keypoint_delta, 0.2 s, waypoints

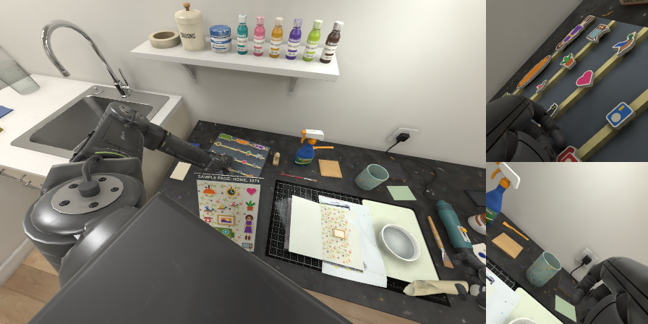R 493 460 8, 7 96 29, 24 -30 92, 22, tips 14 15 90, 14 63 92, 6 37 62, -8 34 55, -18 33 50. L -73 685 445, 1 100 0, -37 1 -93, 15, tips 14 -20 90, 14 -59 91, 5 -36 63, -8 -34 55, -18 -33 50. Base. Head 31 54. Camera 694, 0 81 58, 100 0 0

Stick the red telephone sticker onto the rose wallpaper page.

R500500500499501496501499505t500500500i500500500m500500500r500500500l500500500 L500500500502500505497500494t501496500i501505500m500500500r500500500l500501500 E500500
